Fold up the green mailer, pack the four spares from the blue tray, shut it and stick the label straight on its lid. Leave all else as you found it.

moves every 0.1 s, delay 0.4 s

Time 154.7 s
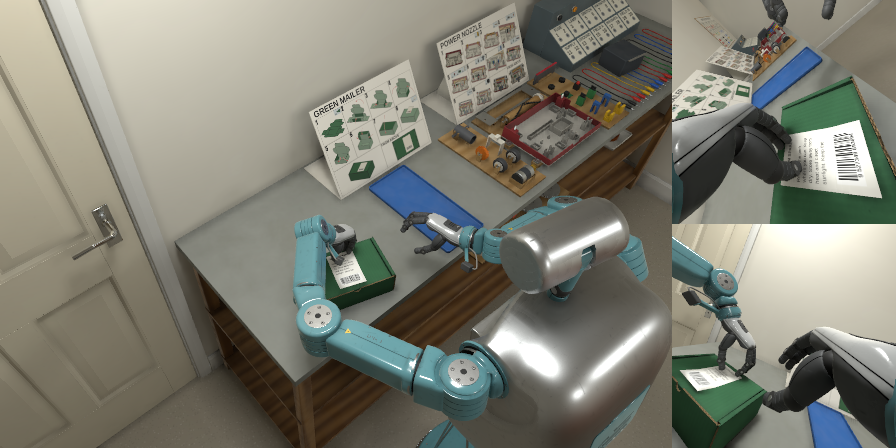C550 R549789479434574515449442564050t515514625i521579625m505580625e652785496 L503812483500600501440500420031t516476624i521430625m504429625e491757395

L502502494
hold
hold
R500499499 L501501497
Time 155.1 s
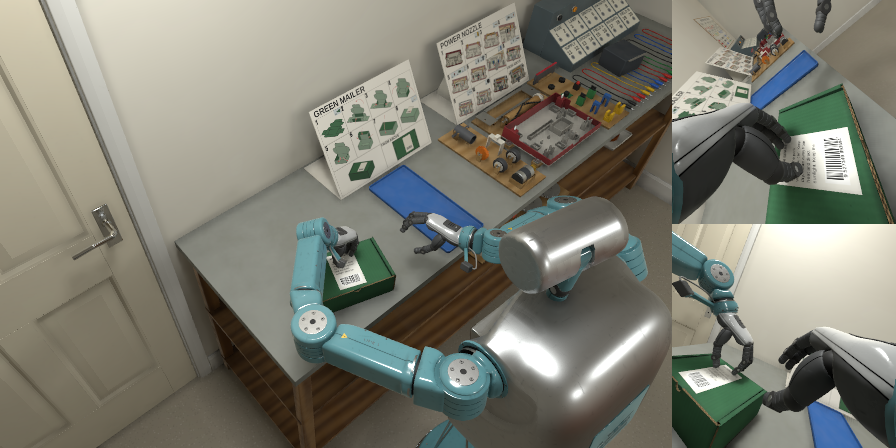C550 R549789479434574515449442564050t515514625i521579625m505580625e652785496 L505809477500600500440500420035t515478624i521429625m504429625e487756389

L502504495
L502509496
L501513498
L500511500
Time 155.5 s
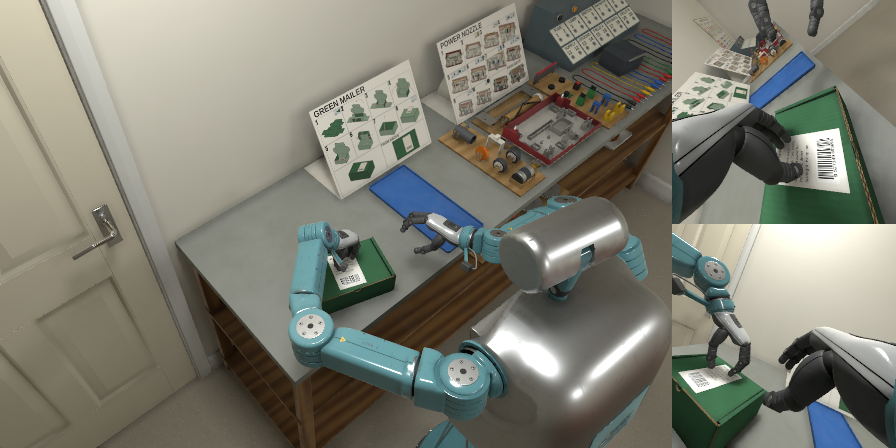C550 R549789479435574515449442564050t515514625i521579625m505580625e652785496 L506810476500600500440500420035t515478624i521429625m504429625e487756388

Lm500498501
L499506499i500499501
L499502499t500499500
L500497497m499497501
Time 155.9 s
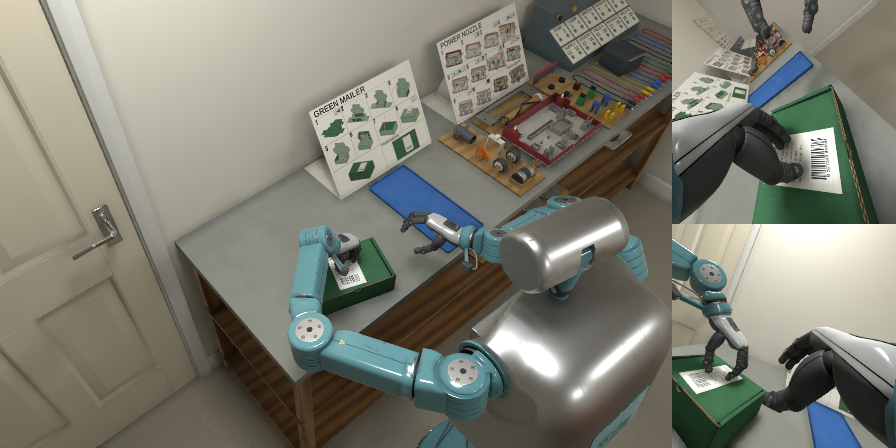C550 R549788478434574515449442564050t515514625i521579625m505580625e652785496 L506812476500600501440501420034t515479624i521429625m504430625e487758387

L502492494
L508492482
L512497472m500501500
L509506478
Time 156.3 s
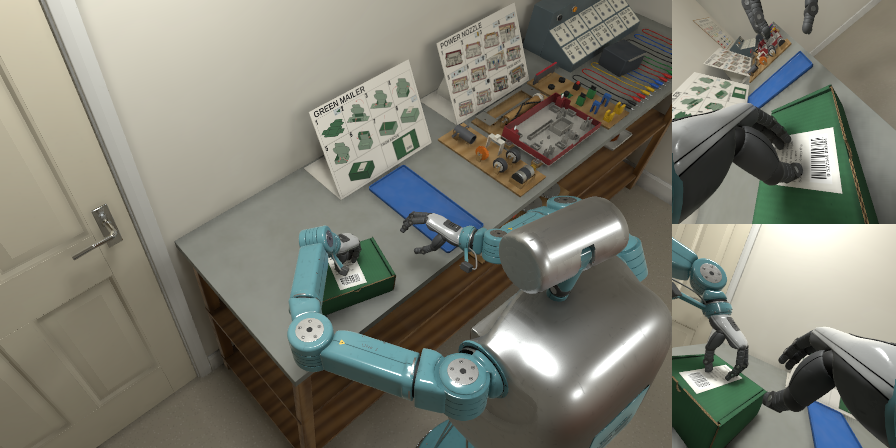C550 R549789479435574515449442564050t515514625i521579625m505580625e652785496 L506812475500600500440500420035t515478624i521428626m504428625e487757387

L503512492
L500513500e500502500
L500510501
hold
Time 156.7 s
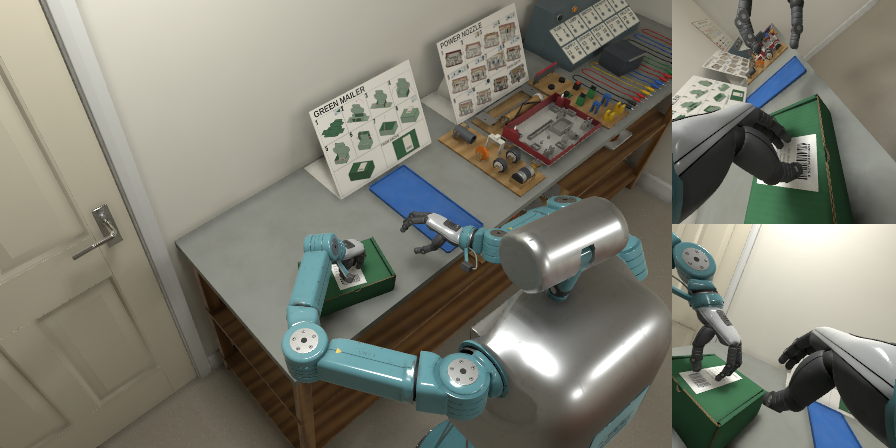C550 R549788478434574515449442564050t515514625i521579625m505580625e652785496 L510810467500600500440500420035t516478624i521428626m504428625e484756379

L499508499m500498501
L499500499
L498490499t499500500i499498500m501497501
L494480499499499500500
